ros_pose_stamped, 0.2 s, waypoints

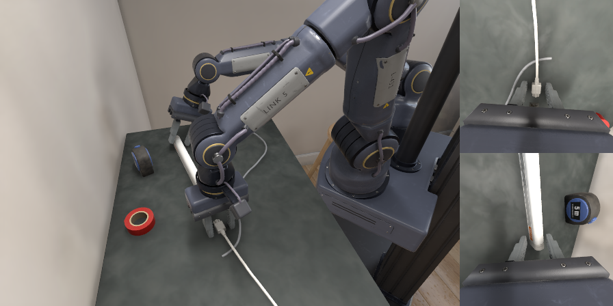R 511 372 29, 21 42 -88, 39 79 47, 40. L 223 526 13, 1 0 -100, 45 89 0, 38. Camera -30 775 488, 51 -59 -62, -78 -63 -4
right_pose: {position: {x: 0.5109, y: 0.3723, z: 0.0286}, orientation: {x: 0.221, y: 0.945, z: 0.234, w: 0.055}}
right_gripper: {position: 0.0401}
left_pose: {position: {x: 0.2226, y: 0.5262, z: 0.0135}, orientation: {x: 0.229, y: 0.973, z: 0.000, w: 0.003}}
left_gripper: {position: 0.0378}

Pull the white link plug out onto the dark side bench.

right_pose: {position: {x: 0.5068, y: 0.3693, z: 0.0386}, orientation: {x: 0.220, y: 0.945, z: 0.234, w: 0.055}}
left_pose: {position: {x: 0.2224, y: 0.5263, z: 0.0235}, orientation: {x: 0.226, y: 0.974, z: 0.001, w: -0.001}}
